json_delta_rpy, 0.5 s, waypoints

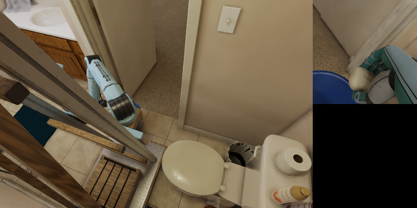R 527 200 411, 31 -36 -88, 57 -67 48, 47, tips 15 14 124, 20 76 125, 4 77 125, -13 77 122, -28 88 110. Camera -135 -476 1705, 49 25 -84, 37 -93 -6

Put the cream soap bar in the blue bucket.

{"arm": {"position": {"x": 7.0, "y": -2.2, "z": -121.8}, "rotation": {"roll": 15.9, "pitch": 8.2, "yaw": 2.0}, "grip": 0.34, "thumb": {"thumb_x": -0.2, "thumb_y": 21.9, "thumb_z": -4.0}, "index": {"index_x": 0.4, "index_y": -12.2, "index_z": -2.0}, "middle": {"middle_x": 0.6, "middle_y": -7.6, "middle_z": -1.8}, "ring": {"ring_x": 0.1, "ring_y": -2.9, "ring_z": -0.7}, "little": {"little_x": -0.1, "little_y": 1.1, "little_z": 0.0}}}
